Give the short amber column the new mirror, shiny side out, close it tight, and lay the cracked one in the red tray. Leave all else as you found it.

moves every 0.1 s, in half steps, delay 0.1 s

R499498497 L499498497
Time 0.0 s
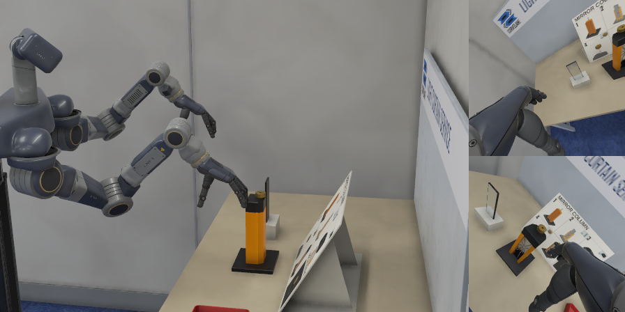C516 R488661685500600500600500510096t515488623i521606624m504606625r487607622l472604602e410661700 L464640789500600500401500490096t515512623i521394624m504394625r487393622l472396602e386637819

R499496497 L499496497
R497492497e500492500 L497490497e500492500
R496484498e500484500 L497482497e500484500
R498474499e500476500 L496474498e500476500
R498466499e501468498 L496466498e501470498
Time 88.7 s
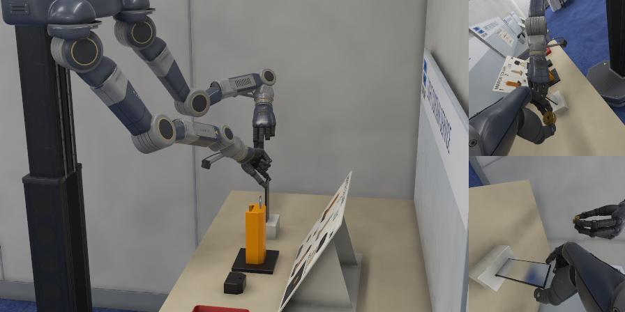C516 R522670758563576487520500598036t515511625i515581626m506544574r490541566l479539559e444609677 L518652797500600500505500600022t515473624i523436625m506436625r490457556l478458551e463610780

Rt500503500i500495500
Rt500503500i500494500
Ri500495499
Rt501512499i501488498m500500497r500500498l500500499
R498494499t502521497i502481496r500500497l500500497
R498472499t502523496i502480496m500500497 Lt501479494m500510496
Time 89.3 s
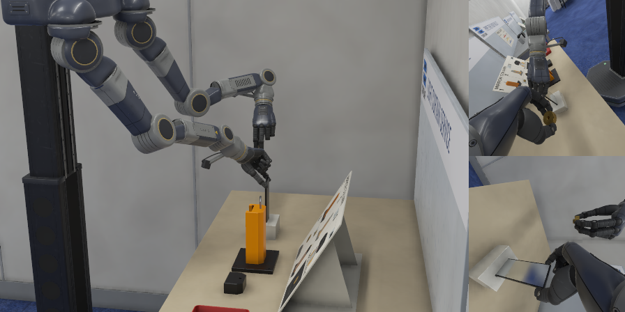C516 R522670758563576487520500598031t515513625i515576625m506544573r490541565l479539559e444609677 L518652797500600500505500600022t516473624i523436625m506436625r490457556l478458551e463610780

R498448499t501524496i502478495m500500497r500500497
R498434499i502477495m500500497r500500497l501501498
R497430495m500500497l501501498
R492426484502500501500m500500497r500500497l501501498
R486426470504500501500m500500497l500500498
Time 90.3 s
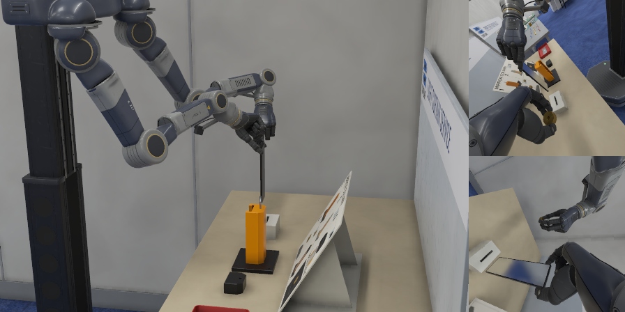C516 R517637745564577493519494598030t515514624i514575625m506544564r490541557l479540552e439616661 L518652797500600500505500600022t515473624i523436625m506436625r490457556l478458551e463610780

R474440422508500498500
R475458418506502499500
R479476417506502499500
R480492414506500500500
R482502412506500500500
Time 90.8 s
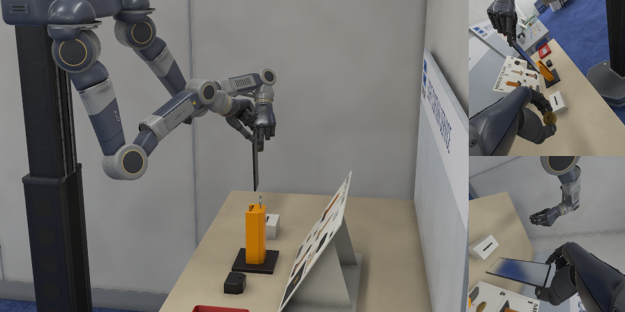C516 R511623725565576498519486597030t515514624i514575625m506545562r490542556l478541551e426621652 L518652797500600500505500600022t515473624i523436625m506436625r490457556l478458551e463610780

R482508412506502499500
R481508416506502499500
R483506426506500499500
R487504441504500499500
R494502467
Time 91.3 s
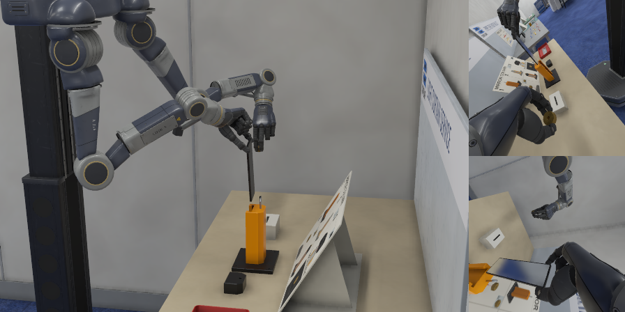C516 R506624701566575503518480596030t515514624i514575625m506545562r490542556l478541551e405625651 L518652797500600500505500600022t515473624i523436625m506436625r490457556l478458551e463610780

hold
R498500499t500523496r499501499
hold
hold
Lt500479493
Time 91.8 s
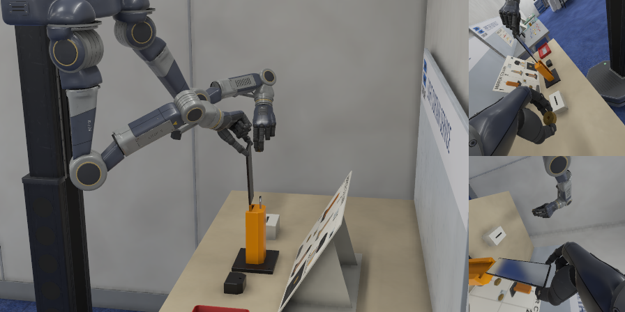C516 R506625699566575503519480596030t514514624i514575625m506545562r490543556l478541551e405625651 L518652797500600500505500600022t515473624i523436625m506436625r490457556l478458551e463610780

hold
hold
R498510499502500500500
R495520497502498500500
R495520497
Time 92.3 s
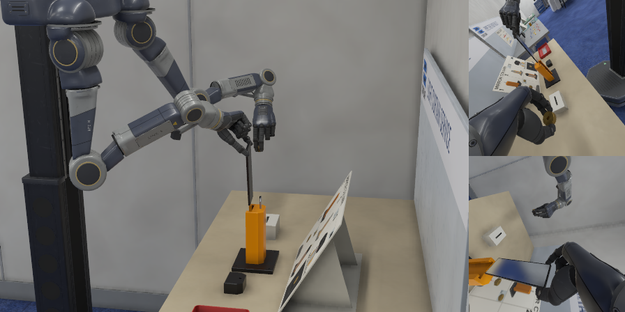C516 R506626699566575503519479596030t514514624i514575625m506545562r489543556l478542551e404625651 L518652797500600500505500600022t514473624i523437625m506436625r490457556l478458551e463610780

R498514499
R501508498 Lt503479494i498511497
R507502496
R509498494
R506498492
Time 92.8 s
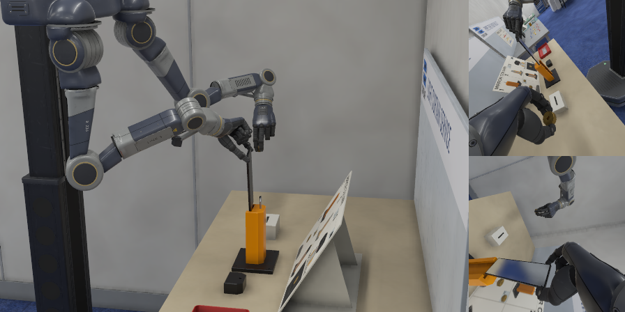C516 R507629699566575504518479596030t514514624i514575625m506545562r489543556l478542551e404625651 L518652797500600500505500600022t514473624i523436625m506436625r490457556l478458551e463610780

R499498488
R494498483
R494498483
R495498487
R497498505492500502500
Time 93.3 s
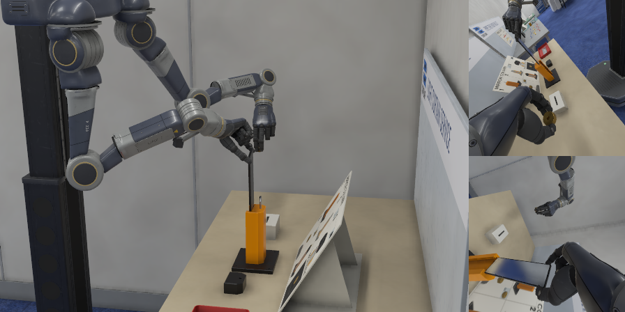C516 R507629696566575504518479596030t514514624i514575625m506545562r489543556l478542551e403625651 L518652797500600500505500600022t514473624i523436625m506436625r490457556l478458551e463610780

R501498520484500504500
R503500528483500504500
R503500528482500502500
R501500529482500502500
R499504527484500502500
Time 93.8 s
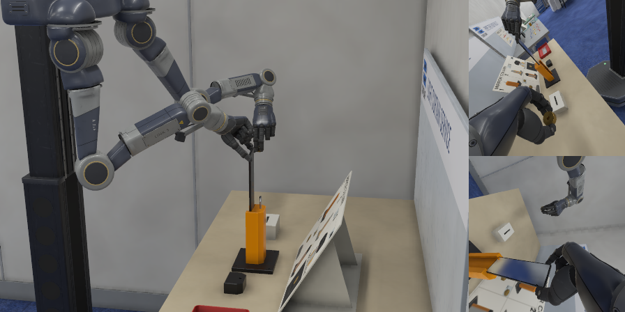C516 R508630700564576495518491598031t514514624i514575625m506545562r489543556l478542551e410625650 L518652797500600500505500600022t514473624i523436625m506436625r490457556l478458551e463610780

R498510517490500501500
R496514507496500501500
R494510500
R495504497
hold
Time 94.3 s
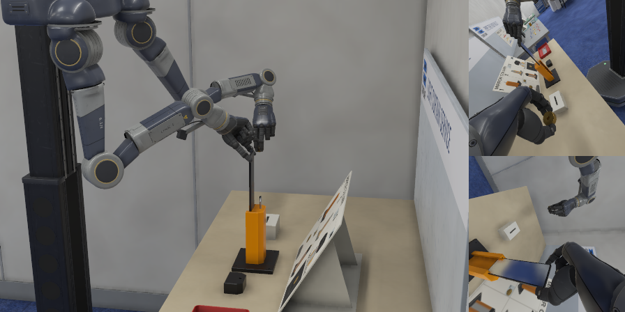C516 R508633705563577488519500598031t514514624i514575625m506545562r489543556l478542551e414624649 L518652797500600500505500600022t514473624i523436625m506436625r490457556l478458551e463610780

hold
hold
R498514500
R496534501
R494554500
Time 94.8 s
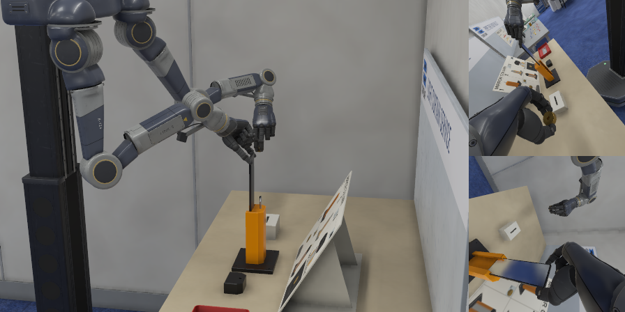C516 R508635705563577489519499598031t514514624i514575625m506545562r489543556l478542551e413624649 L518652797500600500505500600022t514473624i523436625m506436625r490457556l478458551e463610780

R496570499
R498578499500502498500
R498578499
R496574499500500500500
R497566497
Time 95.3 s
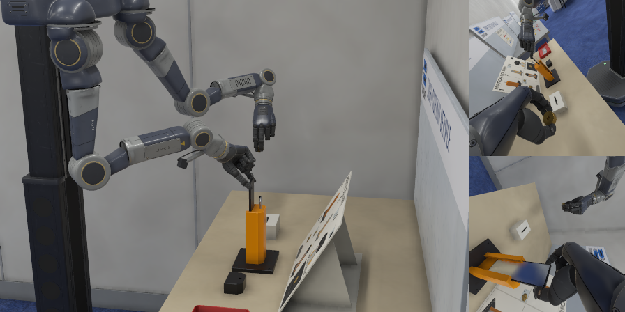C516 R508655705563577488519500598031t514514624i514575625m506545562r489543556l478542551e406625651 L518652797500600500505500600022t514473624i523436625m506436625r490457556l478458551e463610780

R497554497
R496540499
R496526499
R498516499
R498510499
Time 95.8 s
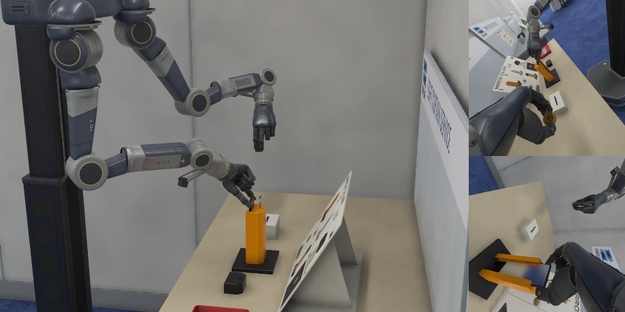C516 R508667705563577488519500598031t514514624i514575625m506545562r489543556l478542551e404625651 L518652797500600500505500600022t514473624i523436625m506436625r490457556l478458551e463610780

R498506499
hold
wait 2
R498498499t500512499i502488498
R498498499500500502500t499500500i500499500
Rt500499500i500502500
